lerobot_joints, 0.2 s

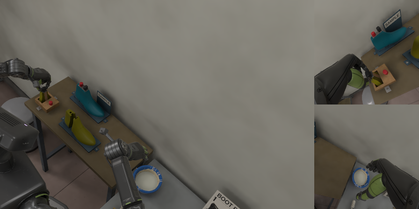R joints 112 53 -85 122 -101 89 -111, 440 -177 189, -1 0 -100, 100 0 -1, 86, tips 15 -4 124, 21 97 126, 3 97 126, -12 98 122, -28 98 106. L joints 103 100 -87 132 75 -75 42, 359 398 108, 0 0 -100, -99 -15 0, 5, tips 15 -32 124, 15 -61 125, 6 -44 69, -9 -40 61, -21 -39 55. Torso joints 227. Camera -80 -638 1419, 50 39 -77, 76 -63 17
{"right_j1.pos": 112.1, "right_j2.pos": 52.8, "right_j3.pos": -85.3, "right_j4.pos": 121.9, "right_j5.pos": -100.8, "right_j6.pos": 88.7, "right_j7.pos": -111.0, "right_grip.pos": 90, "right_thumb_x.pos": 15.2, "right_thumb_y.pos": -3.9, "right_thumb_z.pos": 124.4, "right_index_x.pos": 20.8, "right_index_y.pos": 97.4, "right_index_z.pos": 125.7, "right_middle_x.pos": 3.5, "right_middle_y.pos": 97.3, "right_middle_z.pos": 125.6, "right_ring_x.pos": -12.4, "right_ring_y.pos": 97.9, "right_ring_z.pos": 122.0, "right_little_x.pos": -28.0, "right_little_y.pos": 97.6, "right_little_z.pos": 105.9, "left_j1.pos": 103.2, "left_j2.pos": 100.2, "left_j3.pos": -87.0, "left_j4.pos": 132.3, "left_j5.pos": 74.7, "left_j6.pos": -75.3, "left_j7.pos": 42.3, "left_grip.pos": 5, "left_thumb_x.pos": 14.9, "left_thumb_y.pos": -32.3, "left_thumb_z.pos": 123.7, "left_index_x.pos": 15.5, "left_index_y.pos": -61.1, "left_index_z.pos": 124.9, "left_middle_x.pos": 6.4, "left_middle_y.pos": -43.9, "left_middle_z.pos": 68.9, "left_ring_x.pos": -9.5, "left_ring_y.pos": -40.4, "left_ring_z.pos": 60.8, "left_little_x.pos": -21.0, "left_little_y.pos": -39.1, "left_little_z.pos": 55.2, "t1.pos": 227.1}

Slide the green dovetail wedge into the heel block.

{"right_j1.pos": 112.1, "right_j2.pos": 52.8, "right_j3.pos": -85.3, "right_j4.pos": 121.9, "right_j5.pos": -100.8, "right_j6.pos": 88.7, "right_j7.pos": -111.0, "right_grip.pos": 90, "right_thumb_x.pos": 15.0, "right_thumb_y.pos": -4.2, "right_thumb_z.pos": 124.4, "right_index_x.pos": 20.9, "right_index_y.pos": 97.6, "right_index_z.pos": 125.7, "right_middle_x.pos": 3.5, "right_middle_y.pos": 97.7, "right_middle_z.pos": 125.5, "right_ring_x.pos": -12.3, "right_ring_y.pos": 98.1, "right_ring_z.pos": 122.0, "right_little_x.pos": -27.9, "right_little_y.pos": 97.8, "right_little_z.pos": 106.0, "left_j1.pos": 103.2, "left_j2.pos": 100.1, "left_j3.pos": -87.0, "left_j4.pos": 132.2, "left_j5.pos": 74.7, "left_j6.pos": -75.4, "left_j7.pos": 42.3, "left_grip.pos": 0, "left_thumb_x.pos": 17.0, "left_thumb_y.pos": -48.1, "left_thumb_z.pos": 118.7, "left_index_x.pos": 17.6, "left_index_y.pos": -46.4, "left_index_z.pos": 119.9, "left_middle_x.pos": 6.3, "left_middle_y.pos": -43.8, "left_middle_z.pos": 66.9, "left_ring_x.pos": -9.5, "left_ring_y.pos": -40.4, "left_ring_z.pos": 58.7, "left_little_x.pos": -20.8, "left_little_y.pos": -39.6, "left_little_z.pos": 53.8, "t1.pos": 227.1}
